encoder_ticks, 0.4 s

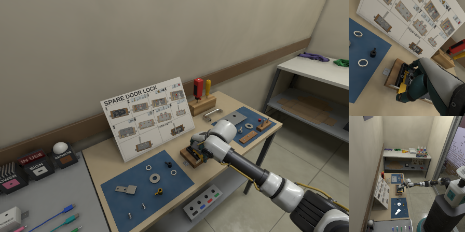R joints 12 44 92 31 -67 23, 489 -511 852, -1 1 -100, 94 -35 -2, 55, tips 16 -1 124, 16 94 126, 6 45 62, -10 43 56, -22 42 51. Torso joints 338. Base. Camera 234 -66 1452, 52 -59 -61, -76 -65 -3
2180,2554,3093,2401,1286,2313,55,16,-1,124,16,94,126,6,45,62,-10,43,56,-22,42,51,338,0,0,2048

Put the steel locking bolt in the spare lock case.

2189,2589,3131,2428,1246,2335,56,16,-1,124,15,95,126,6,45,69,-10,41,62,-22,40,55,338,0,0,2048
